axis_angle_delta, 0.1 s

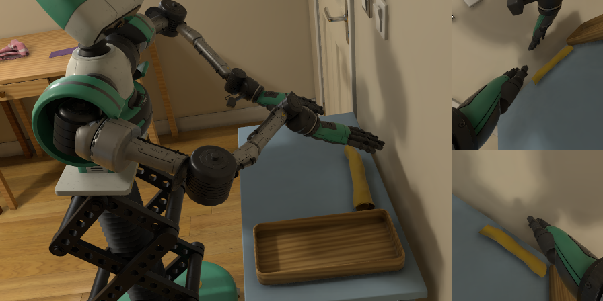R 604 15 849, 15 2 -99, 99 5 15, 30, tips 55 104 74, 27 144 97, 4 154 102, -18 145 97, -40 123 85. L 483 203 837, 34 -16 -93, -87 32 -38, 30, tips 56 -104 74, 27 -143 97, 5 -153 102, -17 -145 98, -40 -123 85. Base. Camera 474 -1119 1673, -12 82 -55, 99 4 -16

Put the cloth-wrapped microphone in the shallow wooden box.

right position: 0.0 -0.1 0.0; rotation: -0.99 0.15 -0.03 0.3; gripper: 3.0; thumb: -0.1 0.0 0.1; index: 0.0 0.0 0.0; ring: 0.0 0.0 0.0; little: 0.0 0.0 0.0
left position: -0.9 1.0 0.6; rotation: 0.98 0.19 0.00 1.0; gripper: 3.0; thumb: -0.1 0.0 0.1; index: 0.0 0.0 0.0; middle: 0.0 0.0 0.0; ring: -0.1 0.1 0.0; little: 0.0 0.0 0.0
base: 0.0 0.0 0.0
